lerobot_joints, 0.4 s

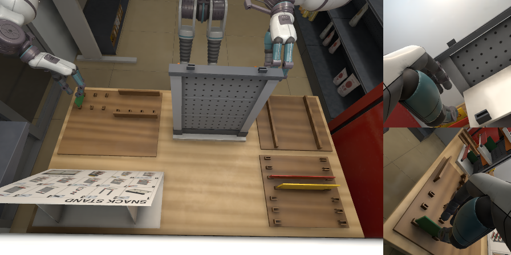R joints 43 78 -48 88 122 -63 -104, 569 -534 948, 26 3 -96, -1 100 3, 15, tips 22 40 153, 30 76 155, 6 76 155. L joints 83 62 -86 137 7 -75 86, 633 181 1164, 56 1 -83, -83 1 -56, 37, tips 21 -29 153, 30 -86 155, 6 -87 155. Torso joints 557. Base. Camera 1081 -80 1639, -46 3 -89, -1 100 4
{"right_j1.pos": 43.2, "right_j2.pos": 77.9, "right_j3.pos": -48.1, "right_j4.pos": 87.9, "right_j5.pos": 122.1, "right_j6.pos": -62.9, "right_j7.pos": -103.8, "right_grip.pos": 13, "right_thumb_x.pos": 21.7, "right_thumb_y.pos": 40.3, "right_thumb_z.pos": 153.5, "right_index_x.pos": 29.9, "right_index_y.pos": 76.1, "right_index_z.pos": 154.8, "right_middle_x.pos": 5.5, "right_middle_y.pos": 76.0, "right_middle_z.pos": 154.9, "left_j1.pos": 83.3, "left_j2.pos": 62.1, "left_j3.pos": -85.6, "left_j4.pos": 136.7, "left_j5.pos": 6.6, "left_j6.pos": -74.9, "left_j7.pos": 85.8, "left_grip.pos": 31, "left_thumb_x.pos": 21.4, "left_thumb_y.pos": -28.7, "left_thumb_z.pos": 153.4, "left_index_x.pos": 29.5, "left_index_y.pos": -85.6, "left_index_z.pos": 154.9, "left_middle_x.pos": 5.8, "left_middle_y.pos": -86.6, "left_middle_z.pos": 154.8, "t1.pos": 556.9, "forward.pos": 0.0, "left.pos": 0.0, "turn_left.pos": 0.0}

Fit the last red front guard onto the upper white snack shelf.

{"right_j1.pos": 43.2, "right_j2.pos": 77.7, "right_j3.pos": -48.2, "right_j4.pos": 87.7, "right_j5.pos": 121.9, "right_j6.pos": -63.0, "right_j7.pos": -103.8, "right_grip.pos": 13, "right_thumb_x.pos": 21.7, "right_thumb_y.pos": 40.4, "right_thumb_z.pos": 153.5, "right_index_x.pos": 29.9, "right_index_y.pos": 76.0, "right_index_z.pos": 154.9, "right_middle_x.pos": 5.5, "right_middle_y.pos": 75.9, "right_middle_z.pos": 154.9, "left_j1.pos": 80.3, "left_j2.pos": 68.6, "left_j3.pos": -86.3, "left_j4.pos": 128.8, "left_j5.pos": 7.3, "left_j6.pos": -60.6, "left_j7.pos": 84.6, "left_grip.pos": 13, "left_thumb_x.pos": 21.5, "left_thumb_y.pos": -38.3, "left_thumb_z.pos": 153.5, "left_index_x.pos": 30.1, "left_index_y.pos": -74.2, "left_index_z.pos": 154.9, "left_middle_x.pos": 5.8, "left_middle_y.pos": -74.7, "left_middle_z.pos": 154.9, "t1.pos": 557.3, "forward.pos": 0.0, "left.pos": 0.2, "turn_left.pos": 0.0}
